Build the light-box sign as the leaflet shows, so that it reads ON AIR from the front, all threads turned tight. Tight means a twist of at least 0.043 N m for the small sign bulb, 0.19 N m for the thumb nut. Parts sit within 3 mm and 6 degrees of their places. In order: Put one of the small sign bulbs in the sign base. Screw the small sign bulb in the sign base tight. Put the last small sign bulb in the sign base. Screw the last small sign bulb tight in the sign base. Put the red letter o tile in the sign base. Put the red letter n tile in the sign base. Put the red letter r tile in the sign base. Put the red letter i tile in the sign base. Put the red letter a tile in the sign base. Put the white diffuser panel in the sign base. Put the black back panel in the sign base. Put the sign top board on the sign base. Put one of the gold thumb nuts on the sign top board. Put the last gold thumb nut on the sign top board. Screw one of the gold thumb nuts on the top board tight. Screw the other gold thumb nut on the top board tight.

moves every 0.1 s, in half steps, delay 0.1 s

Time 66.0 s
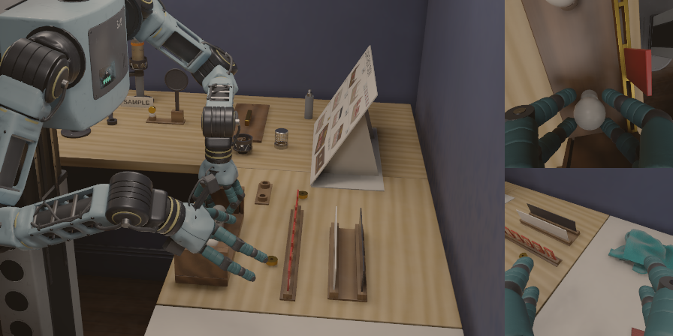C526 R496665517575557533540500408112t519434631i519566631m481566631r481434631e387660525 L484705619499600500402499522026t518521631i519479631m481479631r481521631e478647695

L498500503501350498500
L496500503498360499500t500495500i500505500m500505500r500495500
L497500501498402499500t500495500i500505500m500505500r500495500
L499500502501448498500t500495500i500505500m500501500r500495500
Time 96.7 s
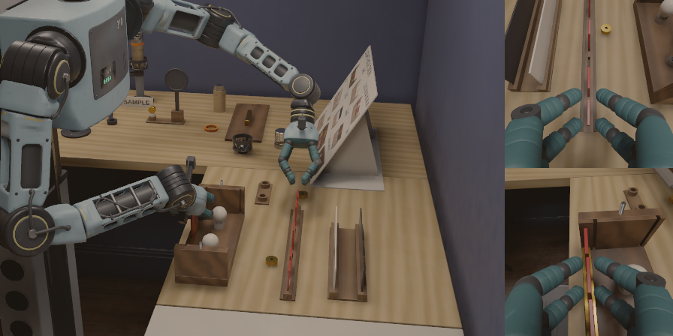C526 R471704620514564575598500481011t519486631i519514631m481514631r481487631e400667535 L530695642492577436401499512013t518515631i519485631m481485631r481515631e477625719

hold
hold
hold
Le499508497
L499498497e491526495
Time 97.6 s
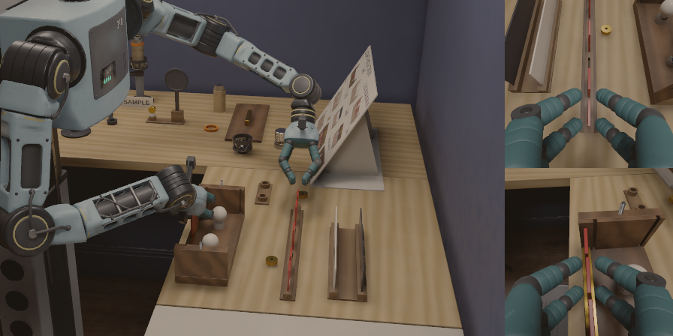C526 R471704620514564575598500481012t519485631i519514631m481514631r481486631e400667535 L531695642492577436401499512013t518515631i519485631m481485631r481515631e474631718

Le471564474
Le467566468
Le467568461
L498498499e467568452
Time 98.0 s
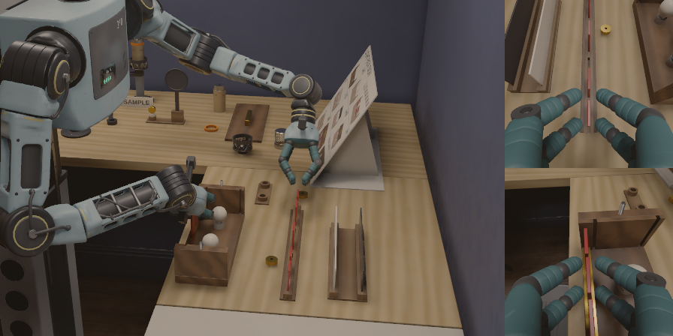C526 R471704620514564575598500481012t519485631i519514631m481514631r481486631e400667535 L531695642491577436401499512013t518515631i519485631m481485631r481515631e469642714

L497498501e471560449
Le481540464
hold
hold
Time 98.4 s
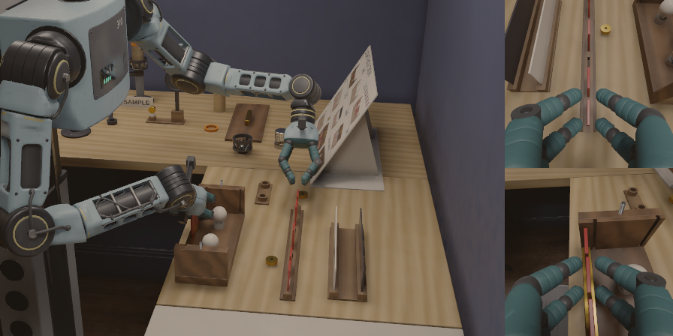C526 R471704620514564575598500481012t519485631i519514631m481514631r481486631e400667535 L530695642492577436401499512013t518515631i519485631m481485631r481515631e464652706

hold
R498494499 L498502499
R497472498 L498522499
R497444498 L498544499
R497412496 L497560496
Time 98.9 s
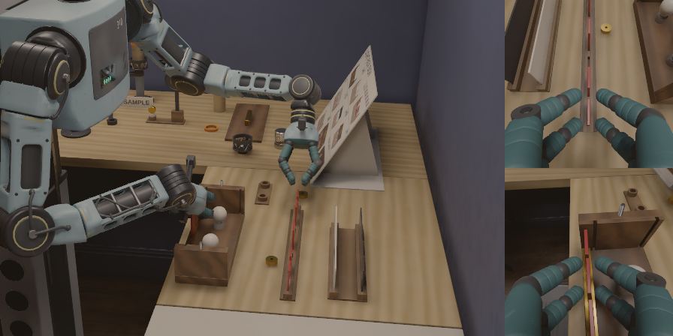C526 R471703620514564575598500481012t519485631i519514631m481514631r481486631e400667535 L530697642492577436401499512013t518515631i519485631m481485631r481515631e464653706

R504390489498504499500t500494500i500506500m500506500r500494500 L497562496t500495500i500505500m500504500r500495500
R514392462497510501500 L498546499
R525408434496516500500 L498526499t500495500i500505500m500504500
R536438408495522502500 Lt500495500i500505500m500504500r500495500
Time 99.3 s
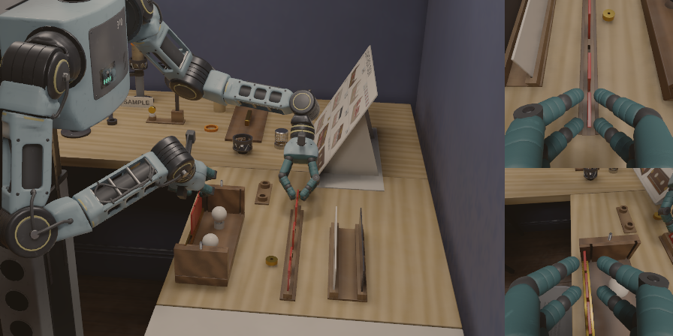C526 R472686618516565574598500479020t519481631i519517631m481518631r481482631e402667533 L531707642491576436401499512007t518512631i519488631m481487631r481512631e464655703

R543462391495528502500 Lt500495500i500505500m500504500r500495500
R546476381495530502500 Lt500497500i500503500m500504500r500495500
R548482378495532502500 Lt500501500i500500499m500502501r500501500
R547484375496532500500 Lt500496498i500507497m500504498r500495498
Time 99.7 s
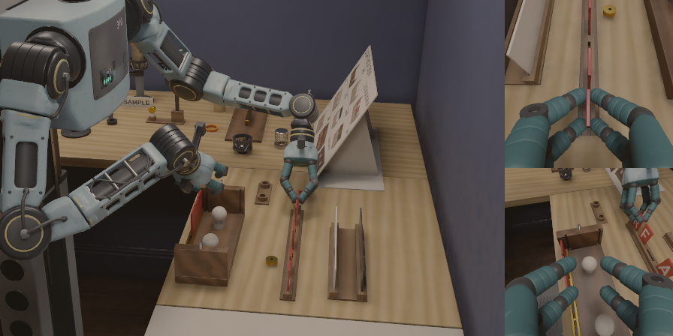C526 R479678600526568569594500465024t519480631i519520631m481520631r481480631e402663526 L531708642492577436401499512001t518508632i519491632m481491631r481508632e463655702

R545486374496534500500e475478470 Lt500492496i500512494m500509495r500490495
R541486374497534498500 Lt500490495i500515493m500512493r500486493
R537486372497536496500 Lt500491496
R531484371500536496500 Li500514494m500511495r500488494
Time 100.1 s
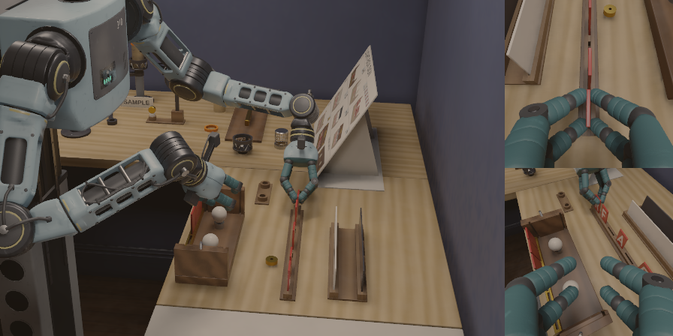C526 R488675579538569561585499447024t519480631i519520631m481520631r481480631e398659520 L531708642492577436401499512000t518507631i519492631m481492630r481508631e463655702

R527484371500538496500
R520484369503538495500
R514484368504540493500
R508482367505540491500
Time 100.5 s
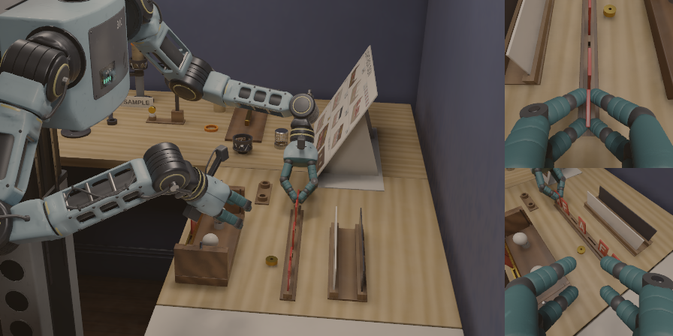C526 R494672557552568552572498431024t519480631i519520631m481520631r481480631e392655517 L531708642492577436401499512000t518507631i519492631m481492630r481507631e463655702

R502482366505540491500
R499482367508540491500
R498486373509538489500
R497500395509532489500
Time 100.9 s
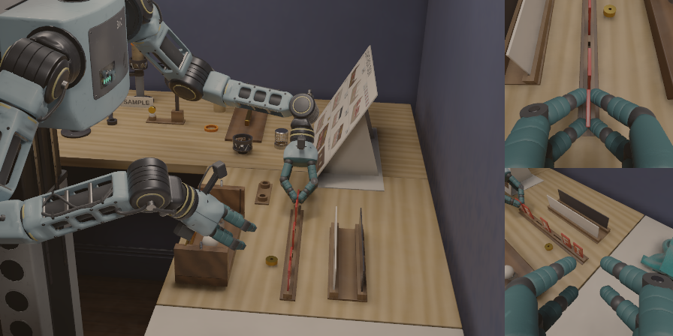C526 R496669534566563541554498416024t519480631i519520631m481520631r481480631e386654518 L530708642492577436401499512000t518507631i519492631m481492630r481507631e463655702

R498512421507524492500
R497514452503516495500
R498508478501508498500
hold
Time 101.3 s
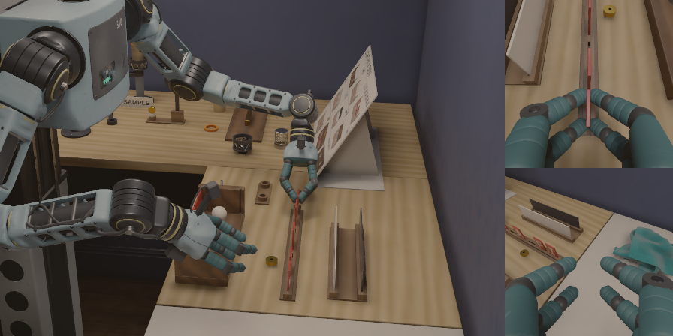C526 R496669519575558533541500409024t519480631i519520631m481520631r481480631e383655521 L530708642492577436401499512000t518507631i519492631m481492630r481507631e463655702

hold
R497500501
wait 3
L498500503
hold
